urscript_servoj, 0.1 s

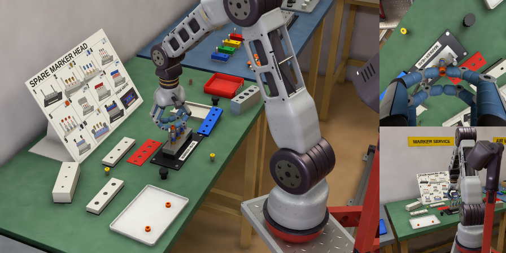R joints 68 21 115 0 45 -66, 475 -441 99, -1 1 -100, 100 -3 -1, 10, tips 18 -13 130, 18 13 130, -18 8 128, -18 -7 128. Torso joints 378. Base. Camera 1003 909 1078, -33 -76 -56, -91 41 0
servoj([1.1798, 0.3603, 2.0051, -0.0026, 0.7860, -1.1480])
rq_move(235)
set_thumb([0.018, -0.013, 0.130])
set_index([0.018, 0.013, 0.130])
set_middle([-0.018, 0.008, 0.128])
set_ring([-0.018, -0.007, 0.128])
set_torso([0.378])
set_base([0.000, 0.000, 0.0000])

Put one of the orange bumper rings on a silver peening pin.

servoj([1.1801, 0.3708, 2.0116, -0.0026, 0.7686, -1.1481])
rq_move(255)
set_thumb([0.018, -0.010, 0.129])
set_index([0.018, 0.008, 0.128])
set_middle([-0.018, 0.007, 0.128])
set_ring([-0.018, -0.006, 0.128])
set_base([0.000, 0.000, 0.0001])
